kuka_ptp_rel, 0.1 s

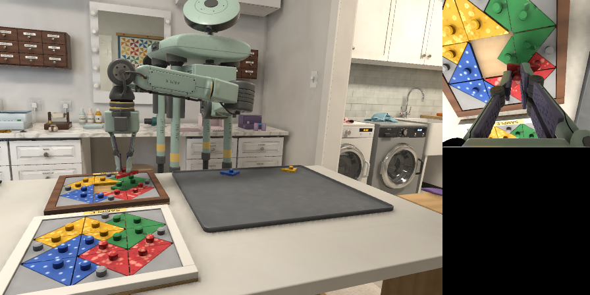R joints 9 98 83 87 83 98 99, 562 -449 82, 0 1 -100, 27 96 0, 13. Torso joints 605. Base. Camera 1373 -589 293, -86 47 -19, 47 88 4

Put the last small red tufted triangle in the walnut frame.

PTP_REL {A1 0.98, A2 -0.13, A3 0.21, A4 -0.91, A5 0.58, A6 -0.24, A7 3.83}
GRIP(0.0)
